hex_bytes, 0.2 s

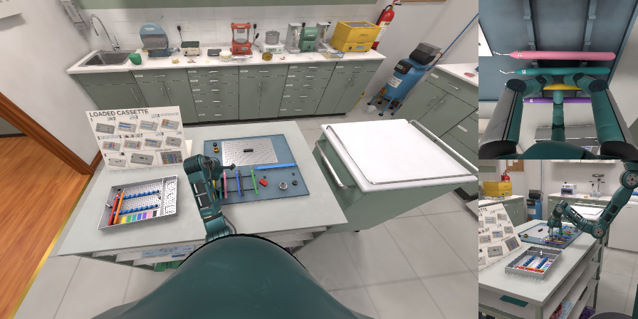R -119 662 389, 0 100 0, -39 0 -92, 21, tips 0 -20 153, 17 10 153, -15 9 152. Base. Camera 694, 0 78 63, 100 0 0

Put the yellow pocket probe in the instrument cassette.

7FE7FC7FF800800800DE88008008008008008008427D47F3800800800
